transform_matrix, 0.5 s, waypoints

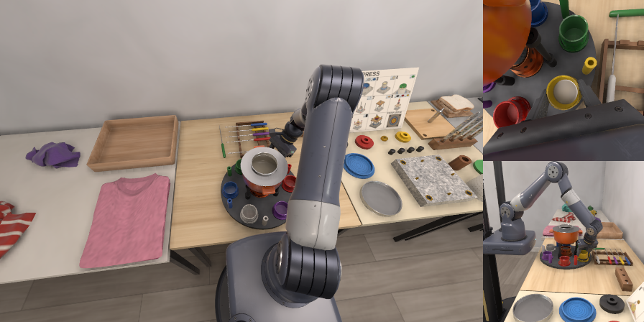R 500 -47 59, -19 46 -87, 92 39 0, 57. Base. Head -7 54. Camera 14 144 765, 58 -7 -81, -12 -99 0
matrix: -0.335 0.923 -0.191 0.500 0.798 0.386 0.463 -0.047 0.501 0.002 -0.866 0.059; gripper: 0.057
base: 0.000 0.000 0.000
head: -0.120 0.950

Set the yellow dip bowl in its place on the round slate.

matrix: -0.335 0.922 -0.191 0.501 0.797 0.386 0.464 -0.047 0.502 0.003 -0.865 0.055; gripper: 0.045
